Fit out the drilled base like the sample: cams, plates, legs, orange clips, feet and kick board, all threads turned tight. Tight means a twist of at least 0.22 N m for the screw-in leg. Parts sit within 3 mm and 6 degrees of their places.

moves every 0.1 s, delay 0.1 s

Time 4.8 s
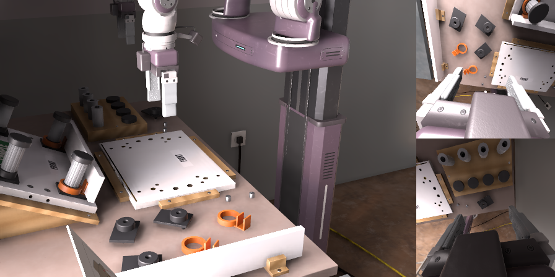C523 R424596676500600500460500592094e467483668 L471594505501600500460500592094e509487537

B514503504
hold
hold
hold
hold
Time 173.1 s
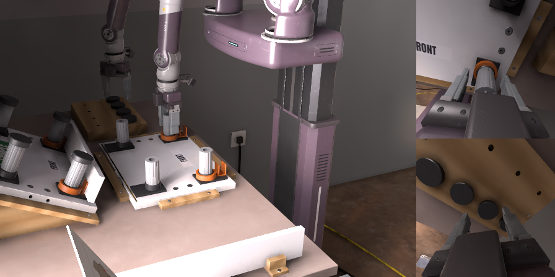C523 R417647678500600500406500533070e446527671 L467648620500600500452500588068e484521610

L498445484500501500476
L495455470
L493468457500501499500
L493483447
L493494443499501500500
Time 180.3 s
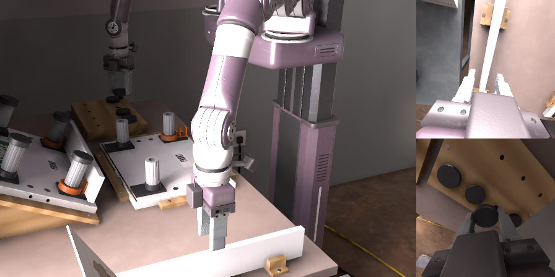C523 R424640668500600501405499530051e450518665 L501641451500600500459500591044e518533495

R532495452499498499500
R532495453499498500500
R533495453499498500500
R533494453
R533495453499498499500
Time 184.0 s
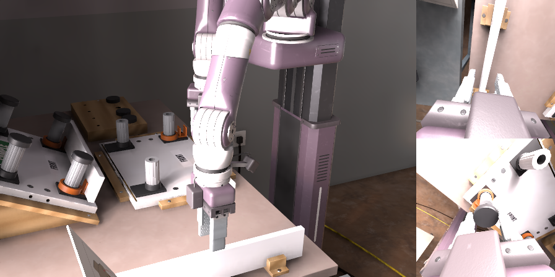C523 R498631553500600501401500516051e502517592 L501641451500600500460500591044e518533495

R500508501
R500507501
R501508501
R501510502
R500510501
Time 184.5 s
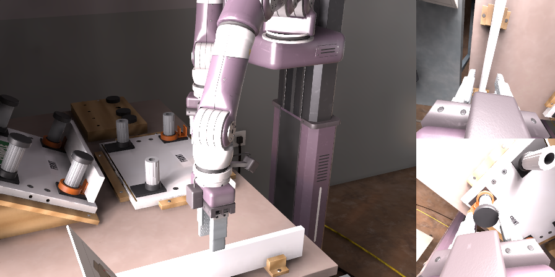C523 R498637553500600500401500516051e502521591 L501641451500600500460500591044e518533495

R500509501
hold
hold
hold
R500502501500500500516
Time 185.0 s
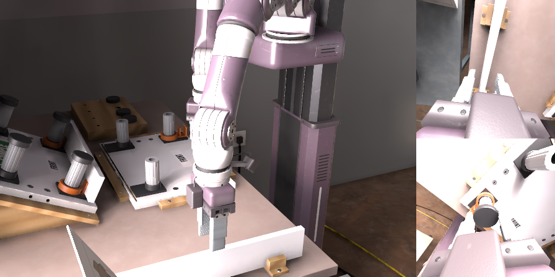C523 R498639553500600500401500516051e502523590 L501641451500600500460500591044e518533495

hold
hold
hold
R501497502
R500488503500501500500
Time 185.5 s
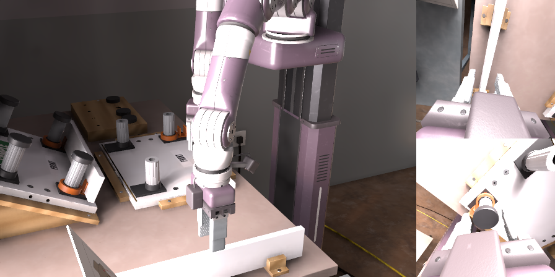C523 R498640553500600500401500516067e502523590 L501641451500600500460500591044e518532495

R498477506500501500504
R490468516500502500500
R481468528500503500500
R473480539500504500500
R468494546501503500500
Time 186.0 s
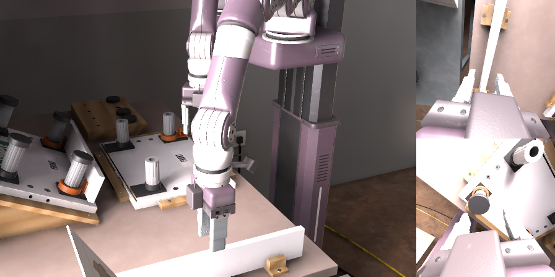C523 R492627561500600499402501519071e497510598 L501641451500600500460500591044e518533495

R467503548501502500500
R467506548501502501500
R468506548500503501500
R467506548500503500500
R467507549501503500500
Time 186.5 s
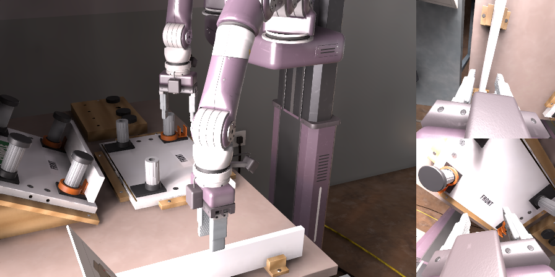C523 R475629585501600499403501524071e484507609 L501641451500600500459500591044e518533495

R467507549
R467507548501502501500
R467506548500503501500e472505529
R468506548500503501500e473506532
R467506548500503501500e474507533 Le499501500
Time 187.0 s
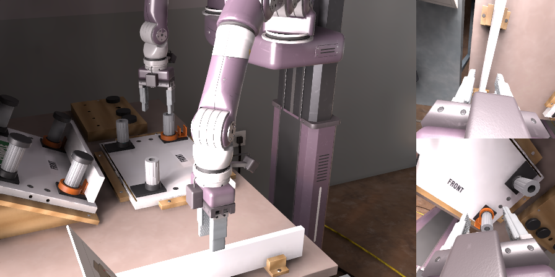C523 R457633609501600499404501529071e469509623 L501641451500600500460500591044e518533495

R467507549e474508533
R467507548501502500500e474509533
R467507548501503500500e478510535 Le499502500
R466508547501503501500
R471516543501503501500
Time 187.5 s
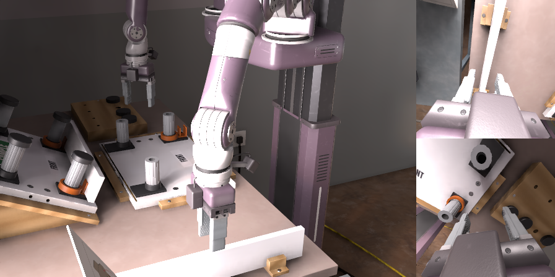C523 R440637633501600499406501533071e457513642 L501641451500600500460500591044e518533495

R476523535
R485523522501502501500
R494519511
R499511504
hold
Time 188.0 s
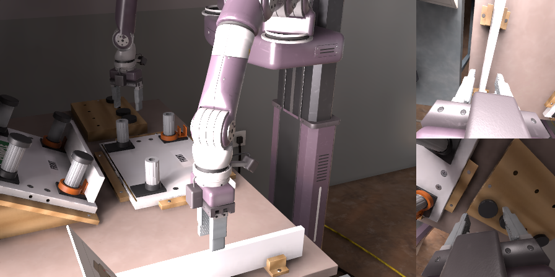C523 R431646645501600500407501536071e451522648 L501641451500600500460500591044e518533495

hold
hold
R500505503
R499511505
R499517506
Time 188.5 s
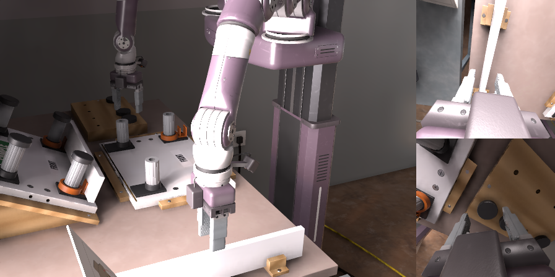C523 R431648646500600500407500536071e450524648 L501641451500600500460500591044e518533495

R500519505
R501516503
R500510502
R500504501
hold
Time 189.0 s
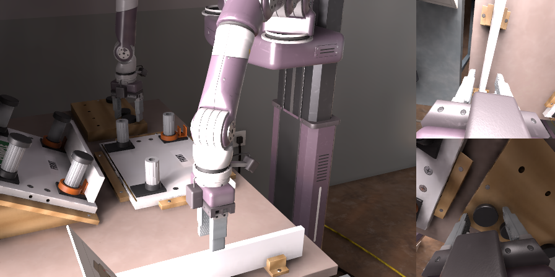C523 R431656647500600500407500536071e448532649 L501641451500600500460500591044e518533495

hold
hold
R501500501500500500460
R501500501500500500460
R500499501499500500460
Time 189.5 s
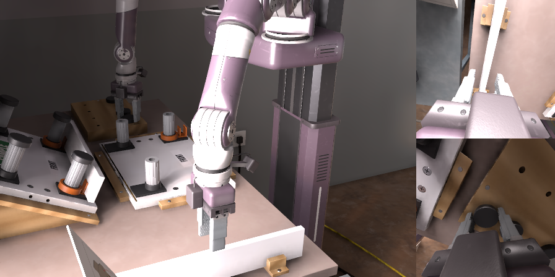C523 R431656647500600501407500536051e448532649 L501641451500600500459500591044e518533495

R500499501499500500490
R501500501500500500490
R501500501500500500490
hold
hold
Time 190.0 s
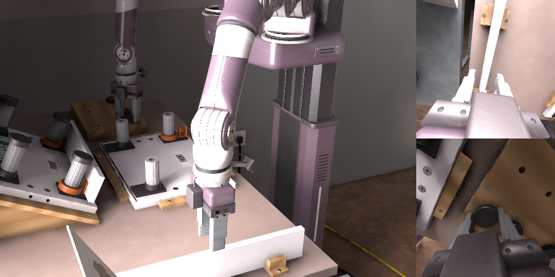C523 R431656647500600500407500536051e448531650 L501641451500600500460500591044e518533495

hold
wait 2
R500489501
R501476500
R502462494
R505455485
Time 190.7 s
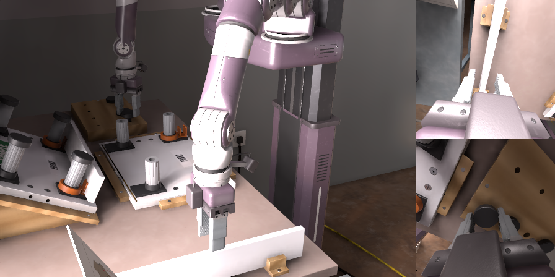C523 R431648646500600500407500536051e450523649 L501641451500600500459500591044e518533495

R510460471
R514471458
R516484450
R517492446
R517495445
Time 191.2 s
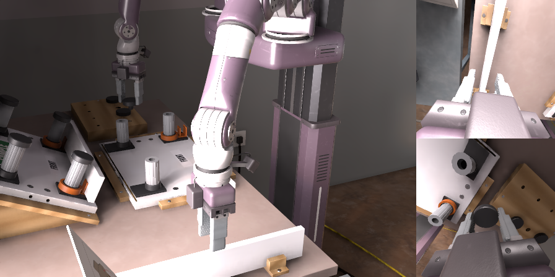C523 R438635624500600501407499536051e458511634 L501641451500600500460500591044e518533495

R517495445
R517495446499500500500
R518495446e520504469 Le499501500
R518495445
R518495444
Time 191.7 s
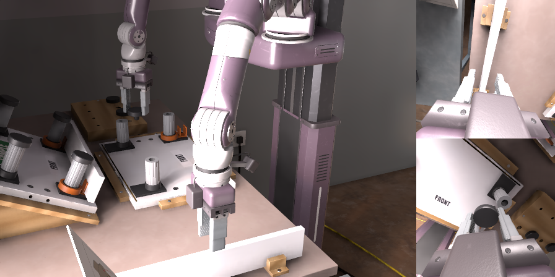C523 R447632596499600501407499536051e468512616 L501641451500600500460500591044e518533495

R518496445
R517495445
R517495445
R518495445
R518495445
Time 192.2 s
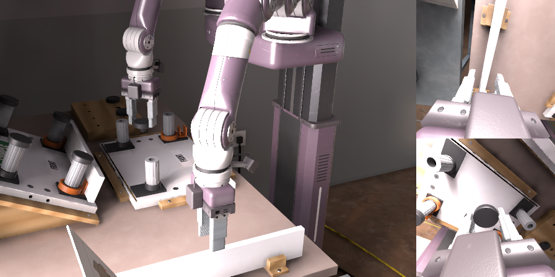C523 R455630567500600500407500536051e476516602 L501641451500600500460500591044e518532495

R517495446500500500500
R517495447
R516496451
R512496463
R508497476
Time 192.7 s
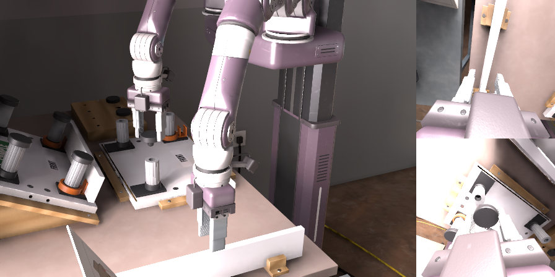C523 R463628541500600501407500536051e483525590 L501641451500600500460500591044e518532495

R505498489
hold
hold
hold
R499506500
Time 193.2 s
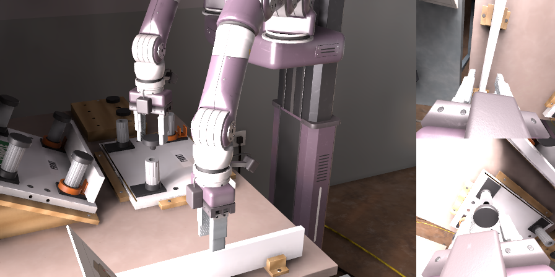C523 R464628538500600501407500536051e483526589 L501641451500600500460500591044e518532495

R498513500
R498515500
R498512500
R499509501
R501507502
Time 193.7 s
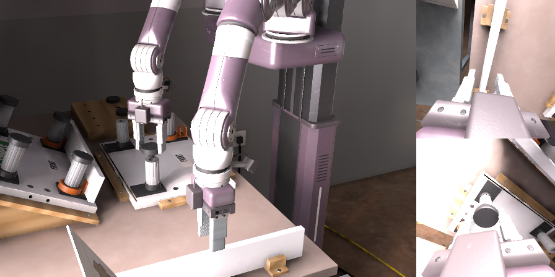C523 R463634538500600501407500536051e482532587 L501641451500600500460500591044e518532495

R501508502
R501510502
R500511501
R500508500
R500504501
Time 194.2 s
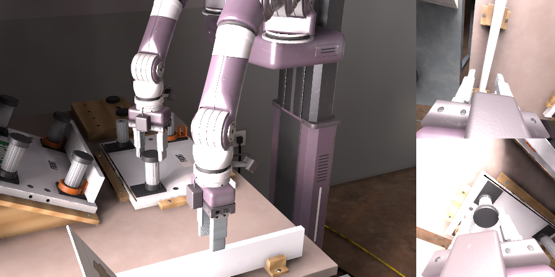C523 R463639538500600501407500536051e482536587 L501641451500600500460500591044e518532495

hold
hold
R500502501499500501516
hold
hold
hold
